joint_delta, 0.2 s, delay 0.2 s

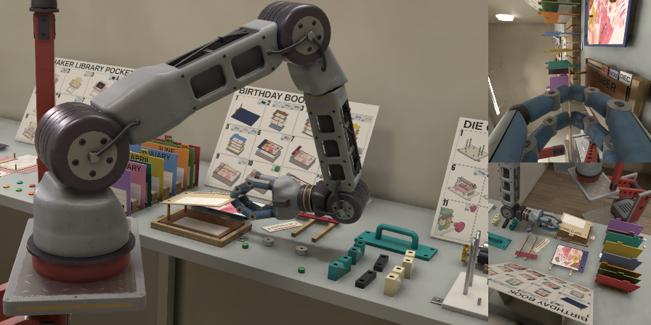R joints -18 59 100 55 92 17, 616 322 86, -78 60 -17, 13 -11 -99, 0, tips 19 -5 146, 18 6 146, -18 6 145, -18 -6 145. Torso joints 403. Base. Camera 326 -1056 557, 20 94 -27, 98 -19 6

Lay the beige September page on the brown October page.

R498510497495476499500t500530480i500458468m500460469r500539469 B500500500
